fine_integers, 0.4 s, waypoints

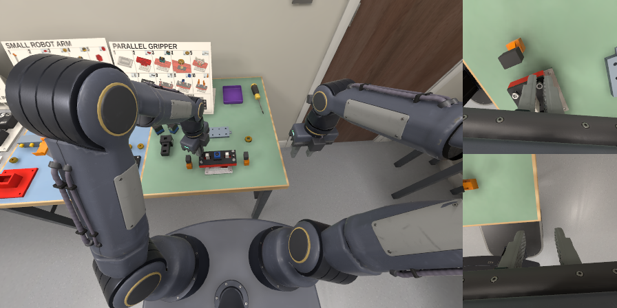R 337 -249 172, 0 0 -100, 0 -100 0, 40. L 428 88 77, 0 0 -100, 88 -47 0, 9. Base. Head -4 58. Camera 41 -6 670, 53 -4 -85, -7 -100 0
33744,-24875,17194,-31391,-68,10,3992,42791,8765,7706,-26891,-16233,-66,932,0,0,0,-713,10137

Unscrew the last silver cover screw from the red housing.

33740,-24893,17190,-31392,-69,10,3992,42752,8682,7769,-27169,-15748,-46,2432,3,-2,0,-717,10134
